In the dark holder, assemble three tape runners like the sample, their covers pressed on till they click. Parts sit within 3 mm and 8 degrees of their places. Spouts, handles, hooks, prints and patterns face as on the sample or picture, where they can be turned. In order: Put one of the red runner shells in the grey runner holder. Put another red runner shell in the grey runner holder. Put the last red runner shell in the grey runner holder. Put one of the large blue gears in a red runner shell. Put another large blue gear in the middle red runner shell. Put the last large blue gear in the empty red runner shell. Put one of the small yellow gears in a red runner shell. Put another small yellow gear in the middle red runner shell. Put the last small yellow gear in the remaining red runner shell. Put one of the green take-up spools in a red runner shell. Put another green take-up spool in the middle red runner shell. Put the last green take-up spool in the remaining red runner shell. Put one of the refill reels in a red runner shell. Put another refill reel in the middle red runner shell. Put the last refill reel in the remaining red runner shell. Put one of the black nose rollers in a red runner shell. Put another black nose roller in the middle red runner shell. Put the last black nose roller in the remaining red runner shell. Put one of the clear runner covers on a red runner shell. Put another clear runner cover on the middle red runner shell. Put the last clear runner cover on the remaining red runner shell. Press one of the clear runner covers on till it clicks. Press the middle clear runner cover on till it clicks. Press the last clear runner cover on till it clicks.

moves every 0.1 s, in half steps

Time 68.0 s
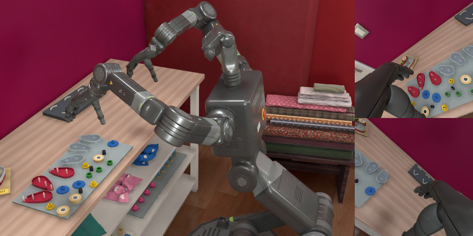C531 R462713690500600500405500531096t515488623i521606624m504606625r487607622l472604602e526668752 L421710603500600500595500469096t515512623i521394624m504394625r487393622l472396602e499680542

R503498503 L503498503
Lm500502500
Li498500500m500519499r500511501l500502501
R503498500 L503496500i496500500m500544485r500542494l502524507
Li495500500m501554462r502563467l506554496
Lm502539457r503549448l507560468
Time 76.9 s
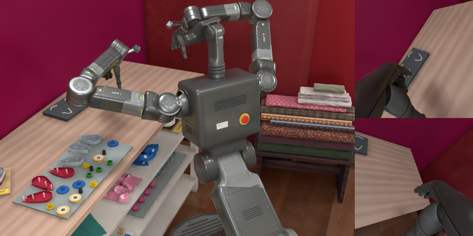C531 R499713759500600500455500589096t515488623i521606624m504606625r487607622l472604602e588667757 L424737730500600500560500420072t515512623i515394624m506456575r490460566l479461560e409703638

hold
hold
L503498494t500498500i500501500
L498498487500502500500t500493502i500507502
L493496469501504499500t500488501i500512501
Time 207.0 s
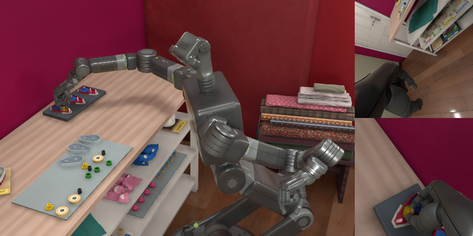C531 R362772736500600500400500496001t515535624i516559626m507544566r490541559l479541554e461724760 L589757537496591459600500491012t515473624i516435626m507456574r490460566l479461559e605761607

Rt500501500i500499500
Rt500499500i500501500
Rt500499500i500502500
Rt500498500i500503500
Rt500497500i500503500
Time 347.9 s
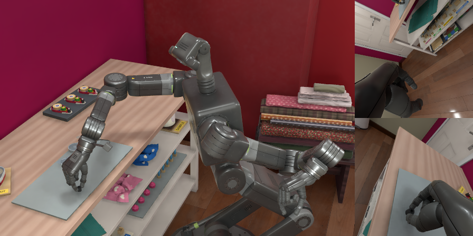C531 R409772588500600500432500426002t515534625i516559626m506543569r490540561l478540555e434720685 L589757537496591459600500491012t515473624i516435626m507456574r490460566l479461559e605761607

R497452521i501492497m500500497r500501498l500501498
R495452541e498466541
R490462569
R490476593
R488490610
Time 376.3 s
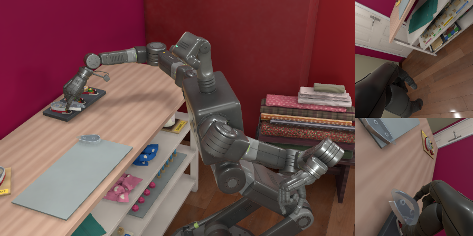C531 R374763730463592516461500408035t516512624i515579626m507545563r490542556l478542551e472719768 L589757537496591459600500491012t515473624i516435626m507456574r490460566l479461559e605761607

R469498609500506500500e501500501
R471500608501506501500
R471504608501506501500
R473506596501506501500
R477508579501506499500
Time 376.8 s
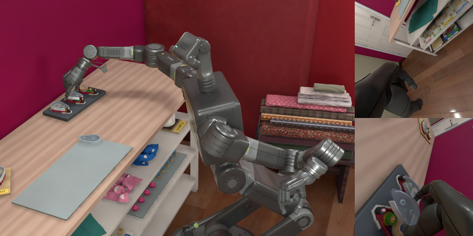C531 R368764757463591517456500410035t516512624i515579626m507545563r490542556l478542551e470720767 L589757537496591459600500491012t515473624i516435626m507456574r490460566l479461559e605761606

R482508556501506499500
R490504532
R495502514
hold
hold
hold
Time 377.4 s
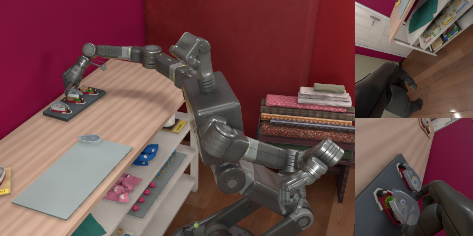C531 R366765763464591519454500411035t516512624i515579626m507545563r490542556l478542551e467721765 L589757537496591459600500491012t515473624i516435626m507456574r490460566l479461559e605761606

hold
hold
R498498496
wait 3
R500504497499500499500
R498512496498498496500
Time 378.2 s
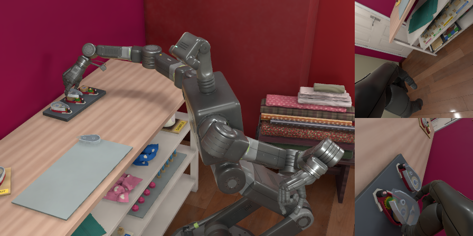C531 R366765763464592518454500411035t516512624i515579626m507545563r490542556l478542551e467721765 L589757537496591459600500491012t515473624i516435626m507456574r490460566l479461559e605761606

R497516497498498496500
R497516497498498496500
R499514499
R499510499
R499508499
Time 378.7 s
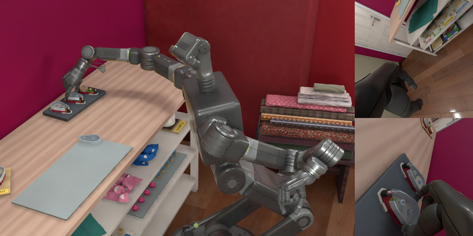C531 R366769763467593517455500411035t516512624i515579626m507545563r490542556l478542551e465723763 L589757537496591459600500491012t515473624i516435626m507456574r490460566l479461559e605761606

R498506496
R498504496
hold
hold
hold
Rt500505500i500495500
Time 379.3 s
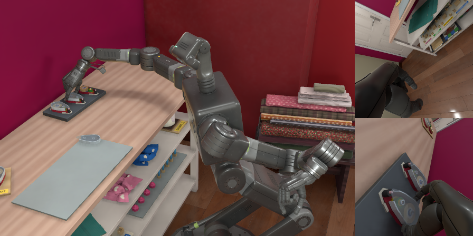C531 R366770763466593517455500411035t516512624i515580626m507545563r490542556l478542551e465723763 L589757537496591459600500491012t515473624i516435626m507456574r490460566l479461559e605761606

Rt501500500i500499500
Rt500499500i500501500
Rt500499500i500502500
Rt500498500i500502500
Rt500497500i500503500
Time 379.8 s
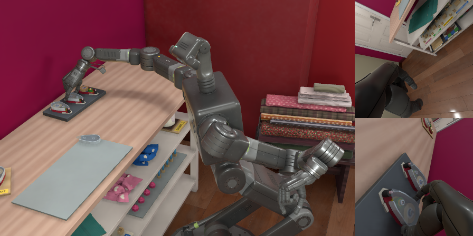C531 R366770763466593517455500411039t516510624i515582626m507545563r490542556l478542551e465723763 L589757537496591459600500491012t515473624i516435626m507456574r490460566l479461559e605761606

hold
Rt500499500i500502500m500499505r500500503l500498504
R499494499m500498507r500499504l500499503
R499486499t499501500m500498507r500500505l501498506
R500474494499500499500t499499500i500502500m500500506r500500504l501499503e500484500
R504466487498498496500r500500504l500500503
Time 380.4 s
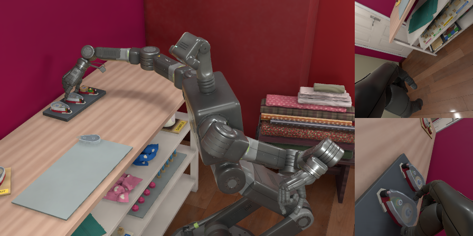C531 R366768763467593517455500411041t515508624i515585626m507543571r490542562l479539556e465722763 L589757537496591459600500491012t515473624i516435626m507456574r490460566l479461559e605761606

R510466471497494492500m500500503r500500502l500500502
R518476449495492488500r500500502
R529486429495490485500l500500501
R536492412493490483500r500499501l501500501
R541496403493490483500r500499501
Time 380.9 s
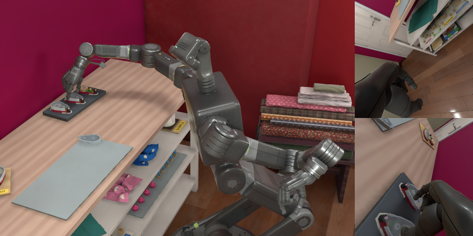C531 R372763749475596511461500408042t515507624i515586626m507543574r490542565l478540559e466719764 L589757537496591459600500491012t515473624i516435626m507456574r490460566l479461559e605761606

R543498399493488483500e506492505
R543500399493488483500r500499501l500500501e501492501
R541500400493490483500e499494499
R541500400495490482500e493494493
R540498399495488482500e488494489
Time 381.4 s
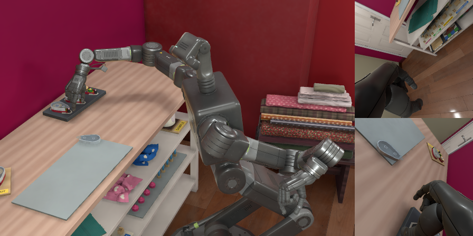C531 R384763723489599504470501405042t515507624i515586626m507543574r490540566l479539560e467718764 L589757537496591459600500491012t515473624i516435626m507456574r490460566l479461559e605761606

R541498397495488482500e485494487
R541500397495488482500e478498483
R540500399495490482500e479494481
R540502399495490482500e473494476
R541502397496488483500
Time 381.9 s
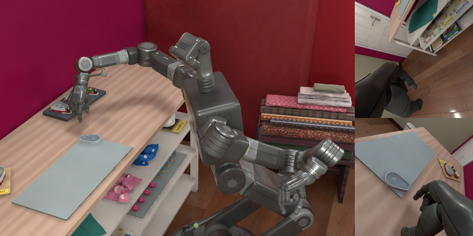C531 R395763698504600499480500402042t515507624i515586626m507543574r490540566l479539560e461716760 L589757537496591459600500491012t515473624i516435626m507456574r490460566l479461559e605761607

R541512400498488482500
R537518407498490482500
R531522423496490483500
R521520444496492486500e476502473
R511516467498494490500
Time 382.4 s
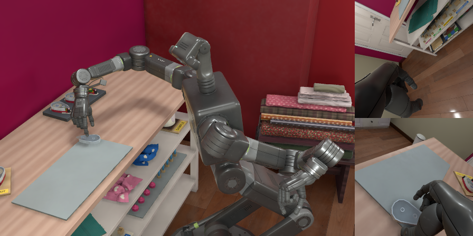C531 R404767677519598498489500401042t515507624i515586626m507543574r490540566l479539560e453717752 L589757537496591459600500491012t515473624i516435626m507456574r490460566l479461559e605761607

R503508484
hold
hold
hold
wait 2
R497502500
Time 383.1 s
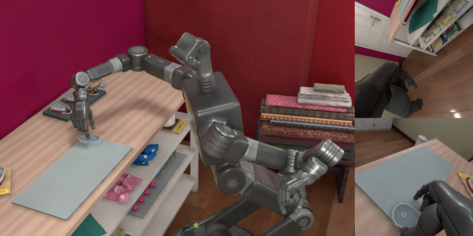C531 R405768675520598498490500400042t515507624i515586626m507543574r490540566l479539560e452717750 L589757537496591459600500491012t515473624i516435626m507456574r490460566l479461559e605761607

hold
hold
hold
R497506500
R499514501
R499522501500498500500
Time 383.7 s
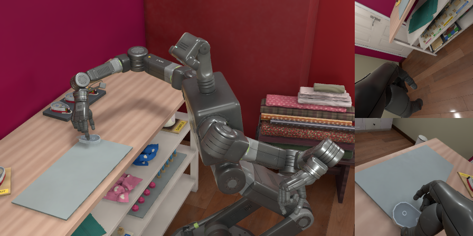C531 R405770675520598498490500401042t515507624i515586626m507543574r490540566l479539560e452718750 L589757537496591459600500491012t515473624i516435626m507456574r490460566l479461559e605761606

R500526500
R499526499
R499522499
R499514499
R499508499
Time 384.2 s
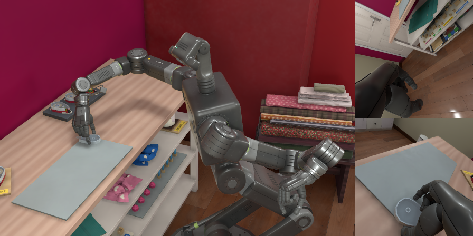C531 R405776675520598498491500400042t515507624i515586626m507543574r490540566l479539560e452721750 L589757537496591459600500491012t515473624i516435626m507456574r490460566l479461559e605762606

R499504499
hold
hold
Rt500502500i500499500
Rt500504500i500496500
Rt500504500
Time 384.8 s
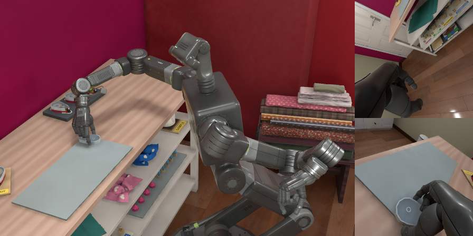C531 R405776675520598498491500400039t515510624i515584626m507543574r490540566l479539560e452721750 L589757537496591459600500491012t515473624i516435626m507456574r490460566l479461559e605761607

Rt500504500i500496500
Rt500504500i500496500
Ri500496500
Rt500501500i500499500
Rt501505500i501495500m500500499r500500499l500500499
Rt501509499i501491499m500500497r500500497l501500497
hold
R499498499t500511499i500489499m500500497r500500497l501500497
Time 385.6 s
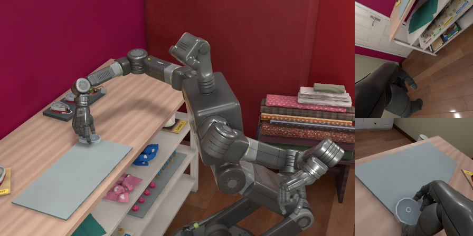C531 R405776675520598498491500400034t515513624i515580626m507543572r490540563l479539557e452721750 L589757537496591459600500491012t515473624i516435626m507456574r490460566l479461559e605761607

R499490499m500500497r500500497
R499478499m500500497r500500497l500500498
R497464500501504499500m500500497r500500497l500500498
R497456503501508499500
R495452512500518500500m500500497r500501497l500501498e517478518
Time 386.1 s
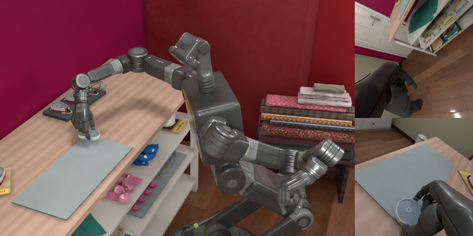C531 R405770676521598498488500401034t515513624i515580626m507543567r490540559l479540554e452719751 L589757537496591459600500491012t515473624i516435626m507456574r490460566l479461559e605761607

R493456520500528500500e527476527
R490468532500536500500m500500497l500501498e536480535
R489482539499540499500
R488496546499540499500m500501498r499501499l500501499
R487498547500540500500
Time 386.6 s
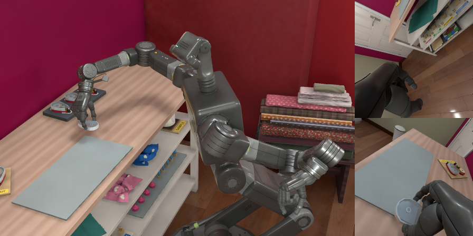C531 R403763684519598491459500409034t515513624i515580626m507544563r490541557l478541552e461715759 L589757537496591459600500491012t515473624i516435626m507456574r490460566l479461559e605761607

R486500546501540499500
R487500545501540499500m500501500r500502499
R488500546500540500500
R488498546501540501500
R488498546501540501500
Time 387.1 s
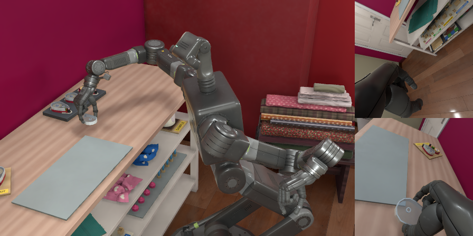C531 R400763696515598485430500429034t515513624i515580626m507545563r490543556l478542551e471716767 L589757537496591459600500491012t515473624i516435626m507456574r490460566l479461559e605761607

R487498545500542500500
R488500546500540500500
R488500546501540499500
R487500545501540499500
R487500545500540500500
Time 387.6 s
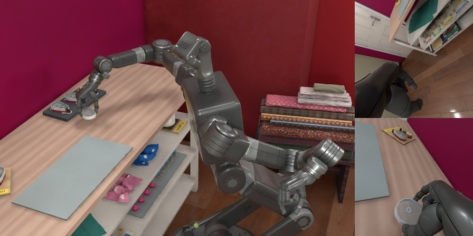C531 R397763708509598481409500458034t515513624i515580626m507545563r490543556l478542551e479717772 L589757537496591459600500491012t515473624i516435626m507456574r490460566l479461559e605761607

R488500543501540501500
R490498544501542501500
R490498544501542499500
R488498546500540500500
R487500545500540500500
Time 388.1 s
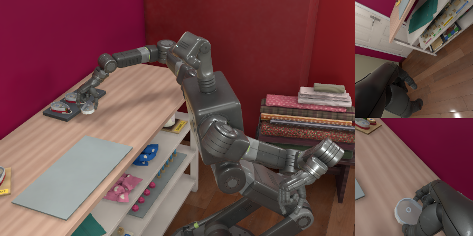C531 R394763720501598479400500493034t515513624i515580626m507545563r490543556l478542551e484719774 L589757537496591459600500491012t515473624i516435626m507456574r490460566l479461559e605761607

R487500545500540500500
R488500543501540499500
R488500543501542499500
R488500543501542499500
R490498544500540500500e503494500 Le501500499
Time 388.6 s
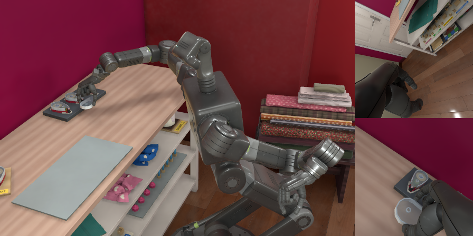C531 R391763732494598480404500529034t515513624i515580626m507545563r490543556l478542551e486720775 L589757537496591459600500491012t515473624i516435626m507456574r490460566l479461559e605761607

R488498543501540501500
R487498545501540501500
R488500543501540499500t499511499i502489499
R488500543501540499500
R488498543500540500500
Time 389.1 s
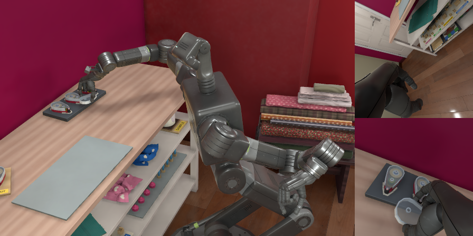C531 R389763744488598483420500560034t514513624i516580626m507545563r490543556l478542551e484718774 L589757537496591459600500491012t515473624i516435626m507456574r490460566l479461559e605761606

R488498543500540500500
R488498543501542499500
R487498542501542499500
R487500542500542500500
R488500543501540501500t502511499
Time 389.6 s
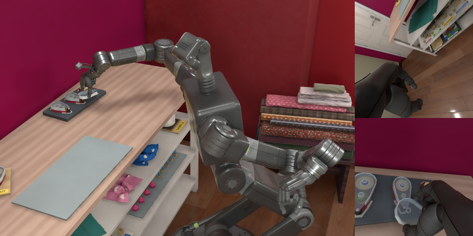C531 R386763755482598488447501585034t513513624i516580626m507545563r490543556l478542551e480717772 L589757537496591459600500491012t515473624i516435626m507456574r490460566l479461559e605761606

R488498543503540500500e478486488
R487498545501540499500
R487498542500540500500
R488502543500540500500
R488500543501542499500
